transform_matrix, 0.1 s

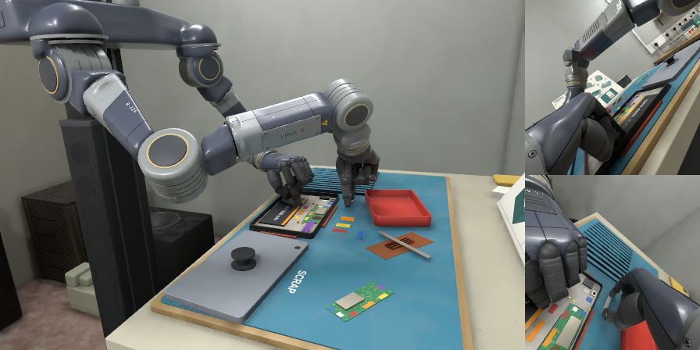R 545 21 868, 0 0 -100, 0 100 0, 13, tips 15 28 124, 15 67 125, 7 44 64, -10 42 57, -21 41 52. L 446 -27 865, 55 -32 -77, -63 44 -64, 0, tips 21 -44 80, 17 -48 125, 6 -44 75, -10 -40 66, -22 -39 60. Base. Camera 683 -716 1140, -40 87 -28, 91 40 -5
right matrix: -1.000 0.004 0.002 0.545 0.004 1.000 -0.001 0.021 -0.002 -0.001 -1.000 0.868; gripper: 0.013; thumb: 0.015 0.028 0.124; index: 0.015 0.067 0.125; middle: 0.007 0.044 0.064; ring: -0.010 0.042 0.057; little: -0.021 0.041 0.052
left matrix: -0.548 -0.628 0.553 0.446 -0.836 0.444 -0.323 -0.027 -0.043 -0.639 -0.768 0.865; gripper: 0.000; thumb: 0.021 -0.044 0.080; index: 0.017 -0.048 0.125; middle: 0.006 -0.044 0.075; ring: -0.010 -0.040 0.066; little: -0.022 -0.039 0.060
base: 0.000 0.000 0.000

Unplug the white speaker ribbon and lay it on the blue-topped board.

right matrix: -1.000 0.004 0.000 0.546 0.004 1.000 -0.001 0.021 0.000 -0.001 -1.000 0.867; gripper: 0.000; thumb: 0.015 0.030 0.123; index: 0.016 0.064 0.124; middle: 0.007 0.044 0.068; ring: -0.010 0.042 0.059; little: -0.021 0.041 0.055
left matrix: -0.544 -0.646 0.536 0.448 -0.838 0.454 -0.304 -0.026 -0.047 -0.614 -0.788 0.848; thumb: 0.021 -0.045 0.080; index: 0.023 -0.021 0.110; ring: -0.010 -0.041 0.067
